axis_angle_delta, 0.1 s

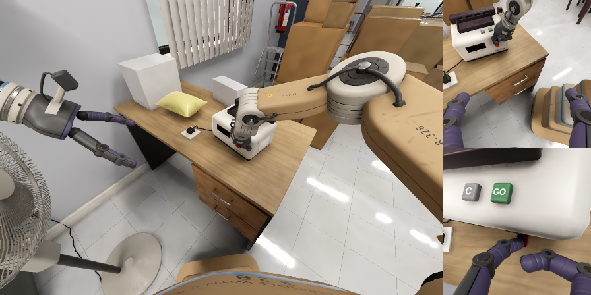R 569 -143 111, 53 -7 -84, -66 -65 -37, 0, tips 0 1 146, 0 12 108. L 378 171 342, 18 -68 -71, -96 -27 1, 126, tips 0 75 146, 0 -74 147. Camera 101 -8 576, 69 -9 -72, -13 -99 0

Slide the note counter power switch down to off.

right position: -0.9 0.8 1.0; rotation: -0.14 0.98 0.12 0.4; thumb: 0.0 -0.1 0.0; index: 0.0 0.1 0.0
left position: 0.1 0.0 0.0; rotation: 0.72 -0.62 0.30 0.1
